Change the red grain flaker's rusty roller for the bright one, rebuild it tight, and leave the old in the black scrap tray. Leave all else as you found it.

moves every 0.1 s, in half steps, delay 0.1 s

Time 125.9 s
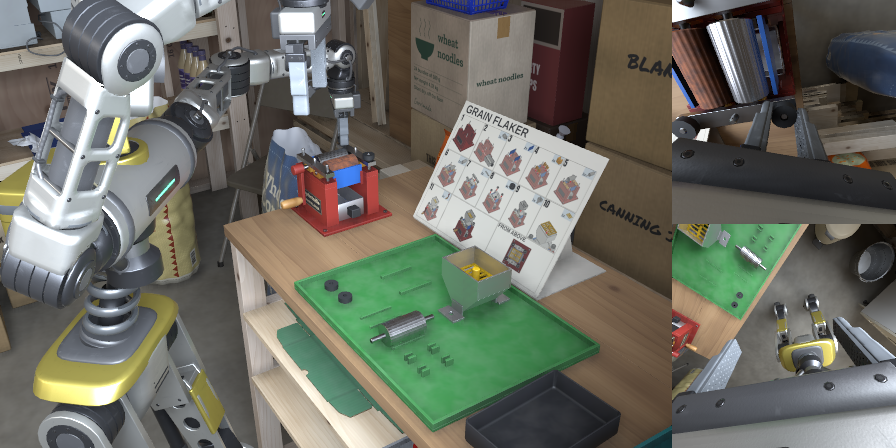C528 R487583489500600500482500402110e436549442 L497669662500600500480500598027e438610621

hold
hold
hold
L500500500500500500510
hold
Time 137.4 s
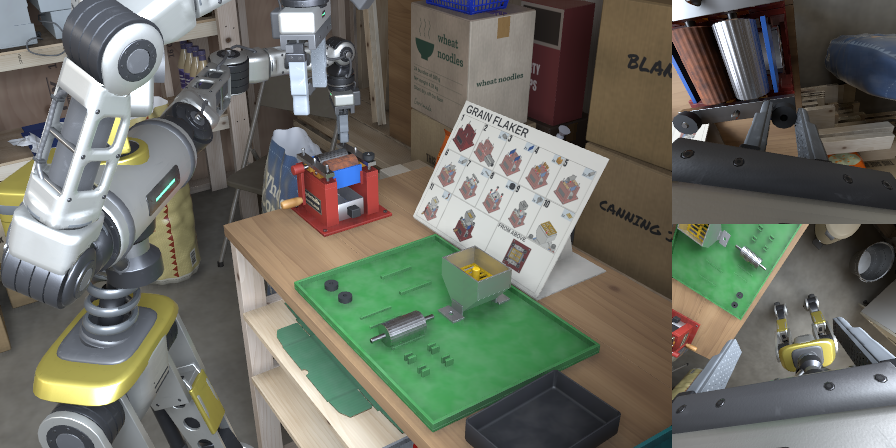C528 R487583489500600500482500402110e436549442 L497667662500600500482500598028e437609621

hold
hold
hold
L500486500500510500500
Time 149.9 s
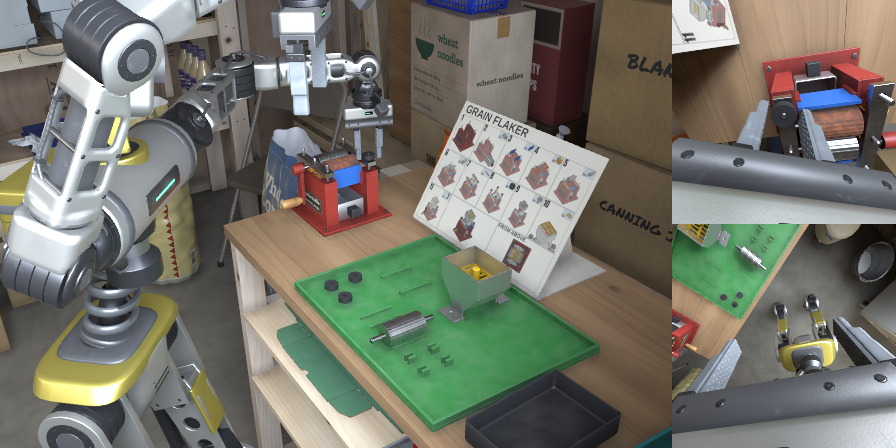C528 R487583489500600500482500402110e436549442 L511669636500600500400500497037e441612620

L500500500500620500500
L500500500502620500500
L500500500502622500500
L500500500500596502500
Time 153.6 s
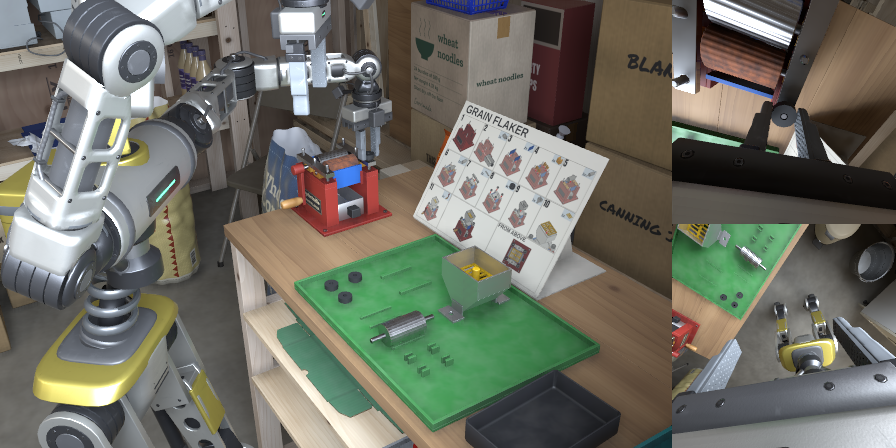C528 R487583489500600500482500402110e437549442 L511669636500600500575500567028e441613620

L500500500500378500500
L500500500500406500500
L500500500500454500500
L500500500500486500500
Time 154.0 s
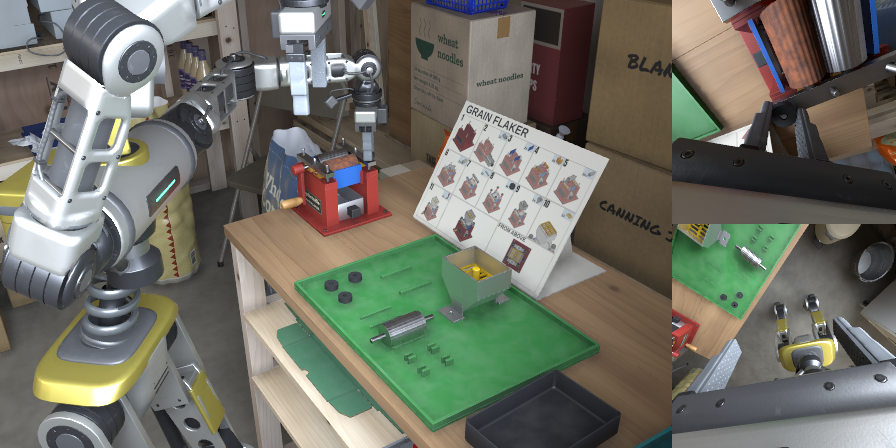C528 R487583489500600500482500402110e437549442 L511669636500600500509500600028e441613620

hold
hold
L500500500500502500510
L500500500500502500509
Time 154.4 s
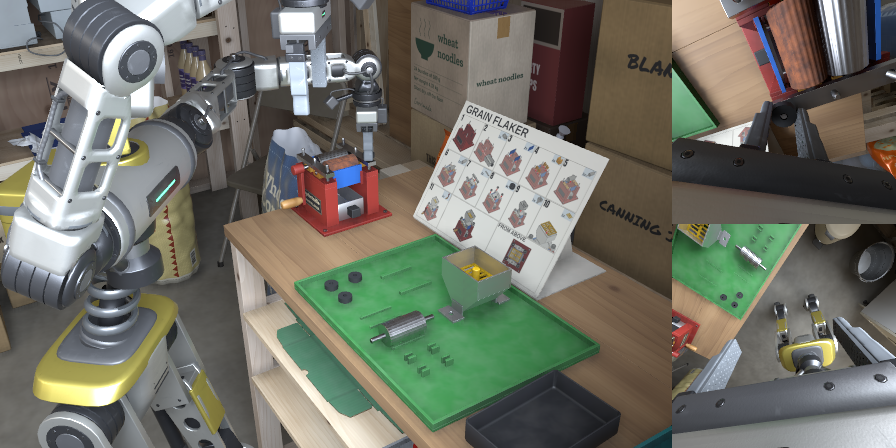C528 R487583489500600500482500402110e437549442 L511669636500600500507500600028e441613620

L500500500500500500500
hold
L500500500500526500500
L500500500500574500500
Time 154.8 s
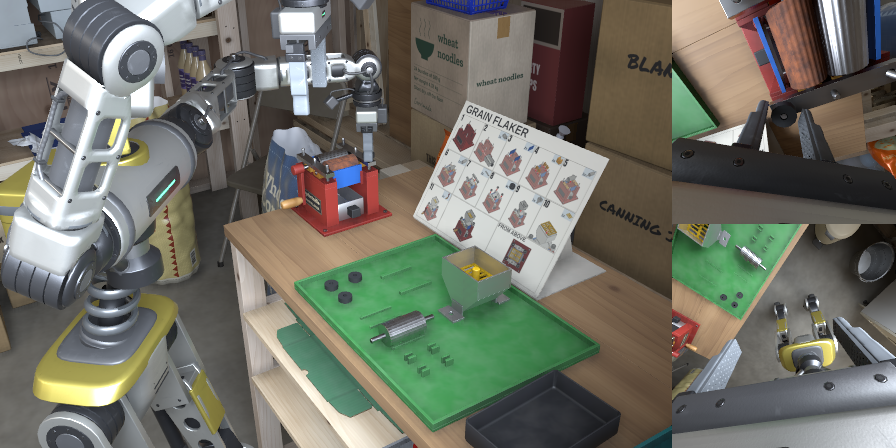C528 R487583489500600500482500402110e437549442 L511669636500600500509500600037e441613620

L500500500500610500500
L500500500500620500500
L500500500500622500500
L500500500500622500500
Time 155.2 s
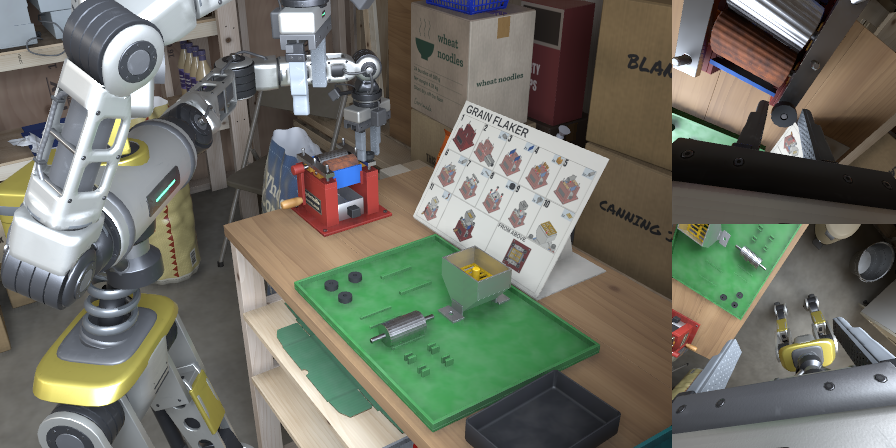C528 R487583489500600500482500402110e437549442 L511669636500600500577500564037e441612620

L500500500500622500500
L500500500500622500500
L500500500500622500500
L500500500500620500500
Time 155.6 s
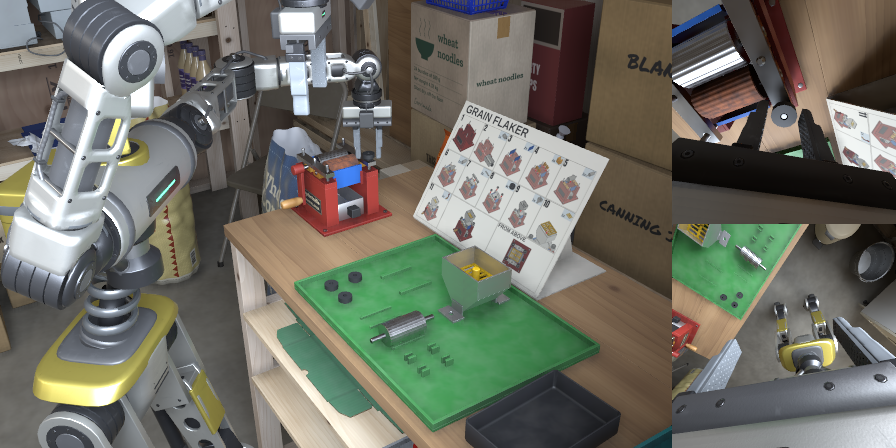C528 R487583489500600500482500402110e437549442 L511669636500600500598500480037e441612620

L500500500500620500500
L500500500500622500500
L500500500500622500500
L500500500500622500500
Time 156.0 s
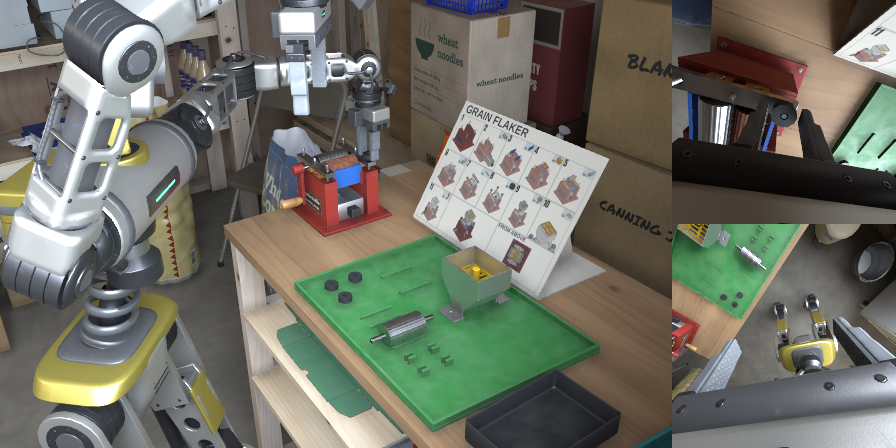C528 R487583489500600500482500402110e437549442 L511669636500600500546500411037e441612620

L500500500500622500500
L500500500500622500500
L500500500500622500500
L500500500500622500500
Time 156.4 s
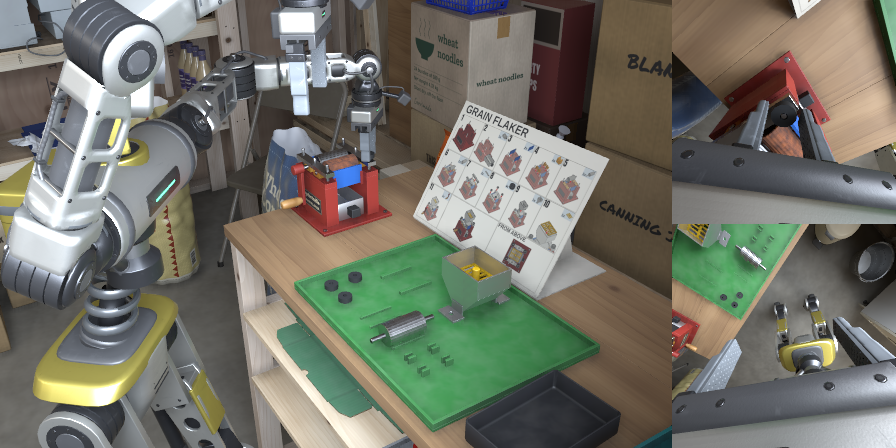C528 R487583489500600500482500402110e437549442 L511669636500600500459500409037e441612620

L500500500500622500500
L500500500500622500500
L500500500500622500500
L500500500500622500500
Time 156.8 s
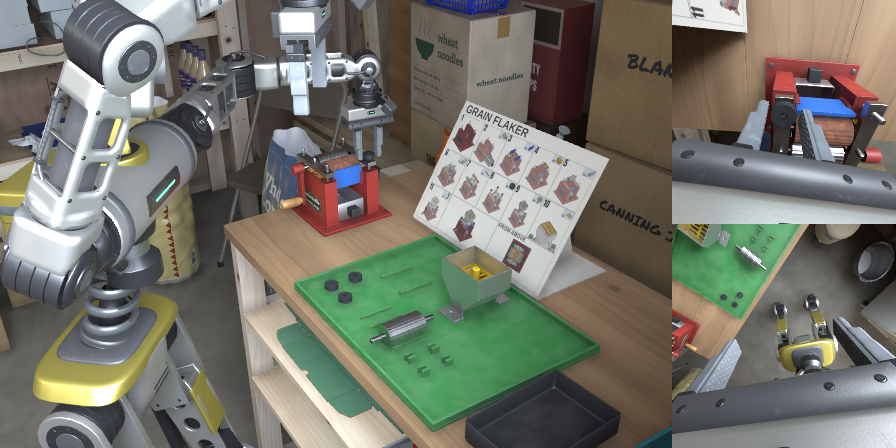C528 R487583489500600500482500402110e437549442 L511669636500600500403500475037e441612620

L500500500500620500500
L500500500500620500500
L500500500500622500500
L500500500500622500500
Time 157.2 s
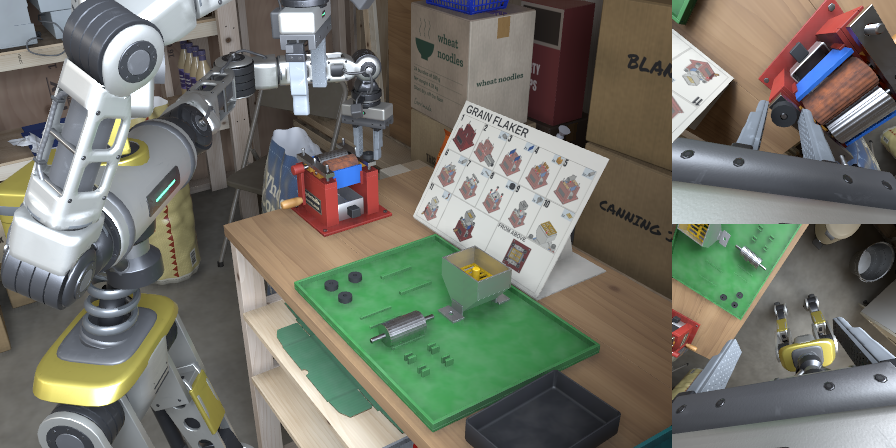C528 R487583489500600500482500402110e437549442 L511669636500600500420500560037e441612620

L500500500500594502500
L500500500500548502500
hold
hold
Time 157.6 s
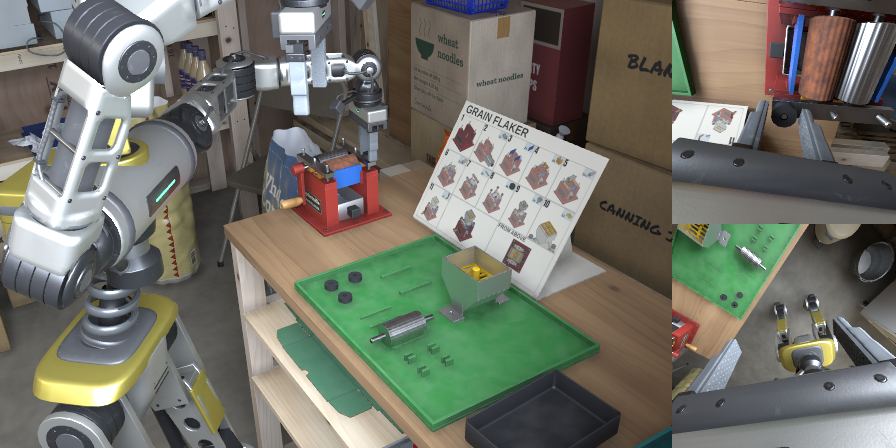C528 R487583489500600500482500402110e437549442 L511669636500600500463500593037e441612620

hold
L500500500500500500463
hold
hold
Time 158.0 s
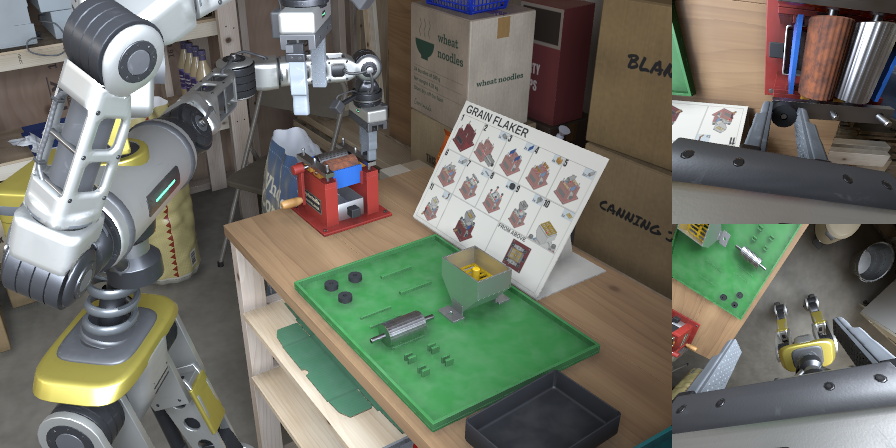C528 R487583489500600500482500402110e437549442 L511669636500600500463500593027e441612620

hold
L500500500500472500500
L500500500500424500500
L500500500500392500500
L500500500500380500500
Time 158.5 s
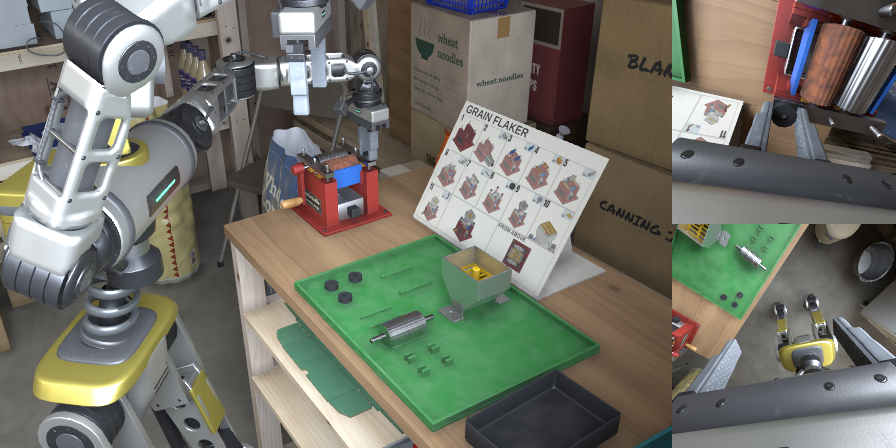C528 R487583489500600500482500402110e437549442 L511669636500600500441500581027e441612620

L500500500500378500500
L500500500500378500500
L500500500500378500500
L500500500500378500500
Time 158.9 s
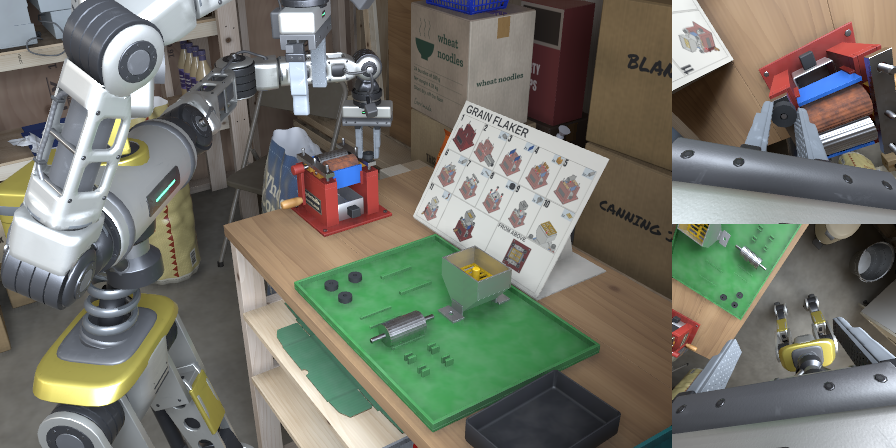C528 R487583489500600500482500402110e436549442 L511669636500600500400500506027e441612620

L500500500500378500500
L500500500500378500500
L500500500500378500500
L500500500500378500500
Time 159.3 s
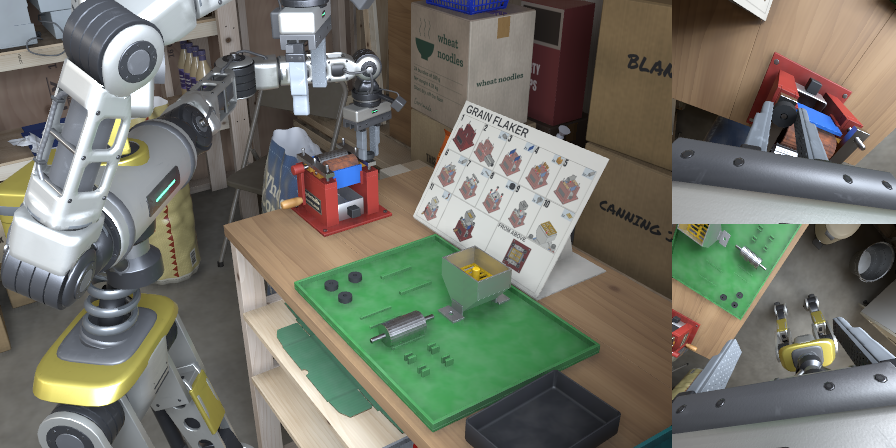C528 R487583489500600500482500402110e437549442 L511668636500600500434500425027e441612620

L500500500500378500500
L500500500500378500500
L500500500500378500500
L500500500500378500500e500506502
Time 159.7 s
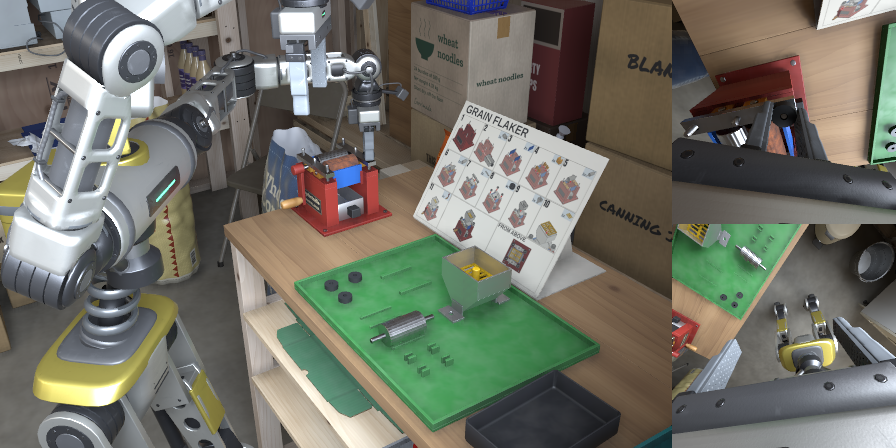C528 R487583489500600500482500402110e437549442 L511668636500600500517500401027e441612620

L500500500500378500500
L500500500500380500500
L500500500500380500500
L500500500500378500500
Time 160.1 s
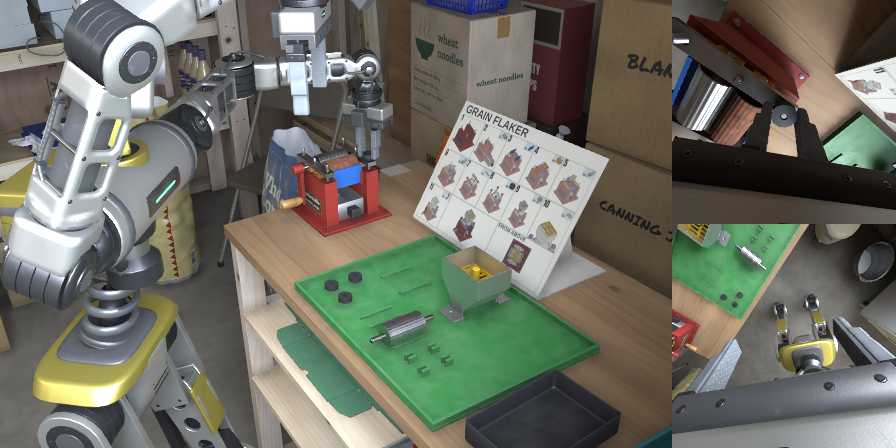C528 R487583489500600500482500402110e437549442 L511668636500600500587500451027e441612620

L500500500500378500500
L500500500500378500500
L500500500500378500500
L500500500500378500500
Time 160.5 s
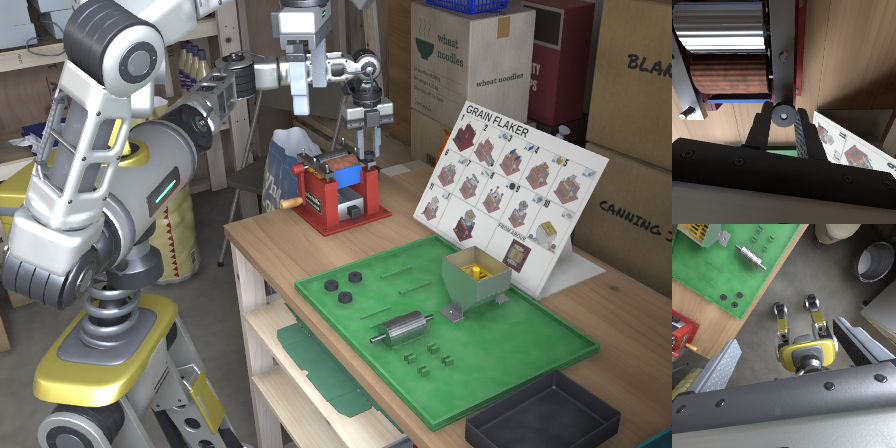C528 R487583489500600500482500402110e437549442 L511668636500600500593500538027e441612620

L500500500500378500500
L500500500500378500500
L500500500500404500500
L500500500500452500500
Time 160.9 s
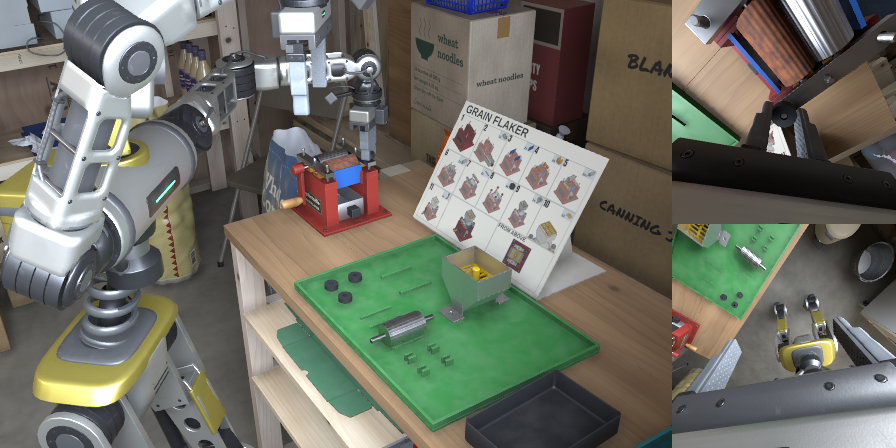C528 R487583489500600500482500402110e437549442 L511668636500600500528500596027e441612620

hold
hold
L500500500500500500510
hold
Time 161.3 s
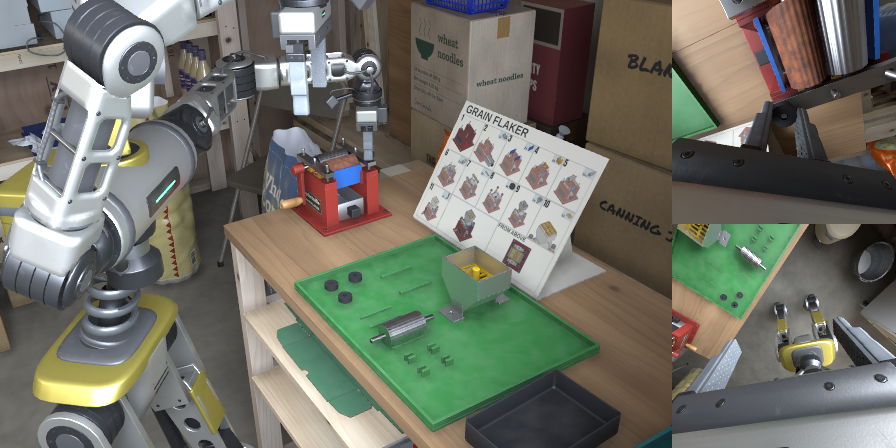C528 R487583489500600500482500402110e437549442 L511668636500600500507500600027e441612620

hold
hold
L500500500500508500500
L500500500500550500500
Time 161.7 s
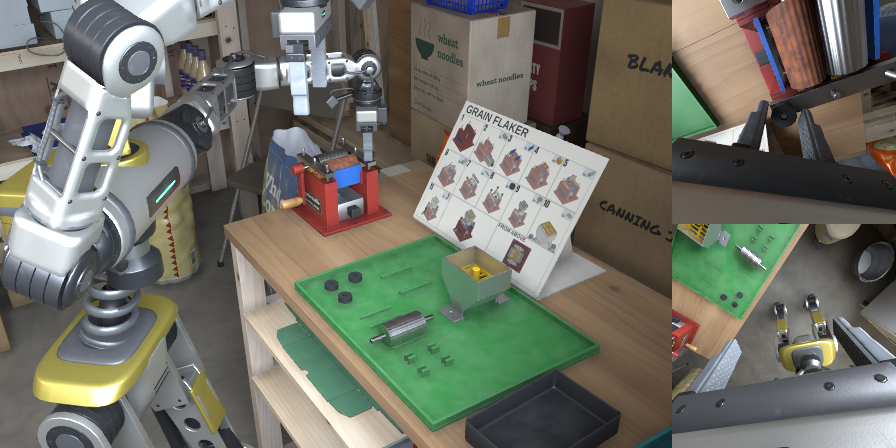C528 R487583489500600500482500402110e437549442 L511668636500600500508500600037e441612620

L500500500500596500500
L500500500500618500500
L500500500500620500500
L500500500500620500500
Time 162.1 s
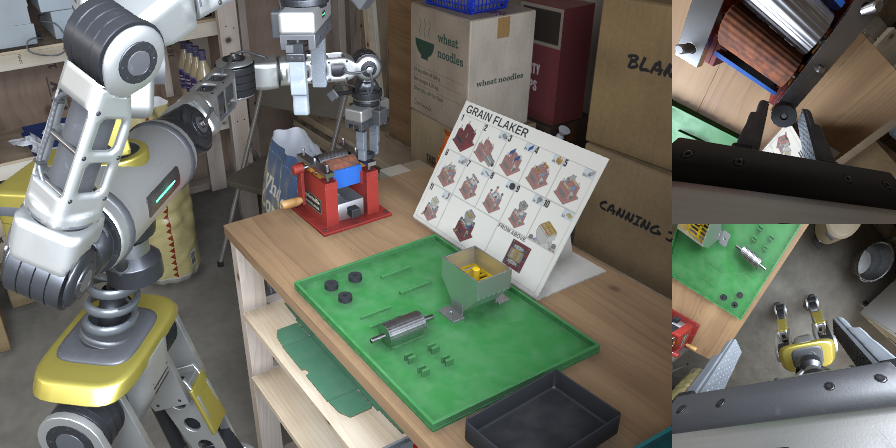C528 R487583489500600500482500402110e437549442 L511668636500600500569500572037e441612620

L500500500500622500500
L500500500500622500500
L500500500500622500500
L500500500500622500500
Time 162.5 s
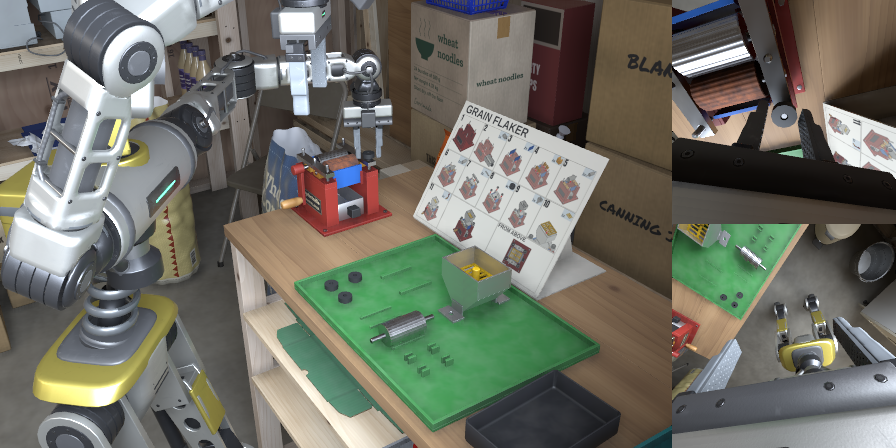C528 R487583489500600500482500402110e437549442 L511668636500600500600500491037e441612620

L500500500500622500500
L500500500500622500500
L500500500500622500500
L500500500500622500500
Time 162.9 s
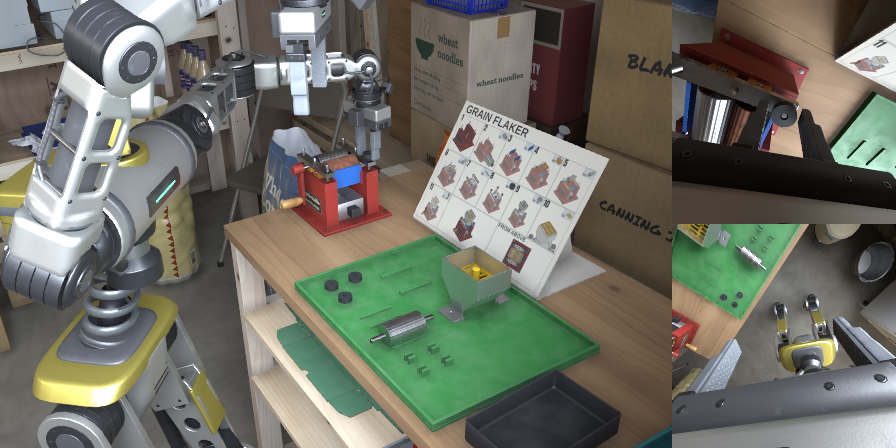C528 R487583489500600500482500402110e437549442 L511668636500600500555500417037e441612620

L500500500500622500500
L500500500500622500500
L500500500500620500500
L500500500500620500500
